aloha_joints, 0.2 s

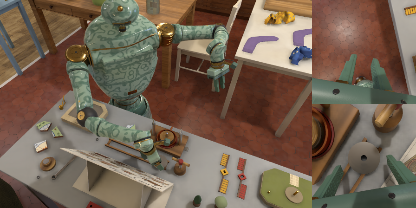R joints 77 14 -59 64 101 -103 -12, 624 -61 49, 2 31 -95, 100 -8 0, 88. L joints 85 78 -59 126 114 -112 94, 473 373 202, 34 8 -94, 21 -98 0, 30. Torso joints 228. Base. Camera 1106 -293 1008, -61 29 -73, 44 90 -1
[1.481, 1.364, -1.033, 2.190, 1.988, -1.960, 1.636, 0.27, 1.341, 0.247, -1.035, 1.119, 1.770, -1.800, -0.213, 0.80, 0.228, 0.000, 0.000, 0.000]

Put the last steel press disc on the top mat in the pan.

[1.481, 1.363, -1.033, 2.190, 1.988, -1.960, 1.636, 0.27, 1.325, 0.214, -1.040, 1.079, 1.728, -1.761, -0.242, 0.80, 0.228, 0.000, 0.000, 0.000]
